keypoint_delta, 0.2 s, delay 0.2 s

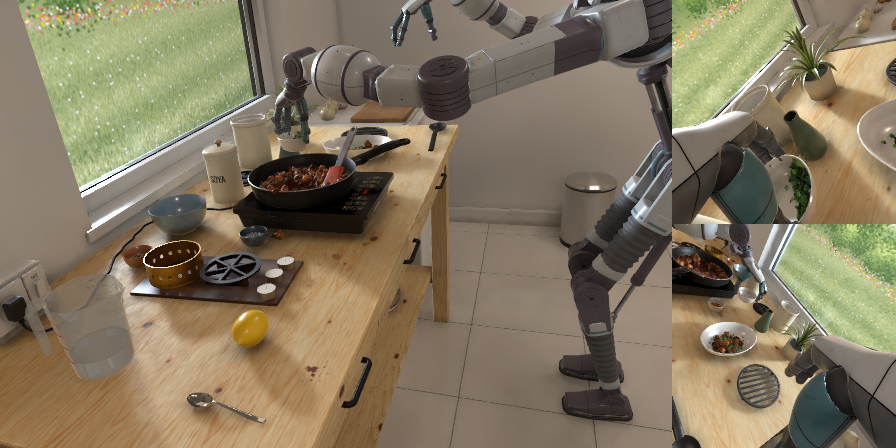R 271 247 2038, 0 100 0, -96 1 -29, 119, tips 21 -14 152, 30 130 154, 6 130 155. L -171 441 1605, 1 100 0, 63 -1 -77, 89, tips 21 -3 153, 30 -112 155, 6 -114 155. Base. Camera 1461, -4 43 90, 100 10 0

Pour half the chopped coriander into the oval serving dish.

R500500500t500500500i500500500m500500500 L487553485493500515507499488t500484500i499511500m500507499 B500500500
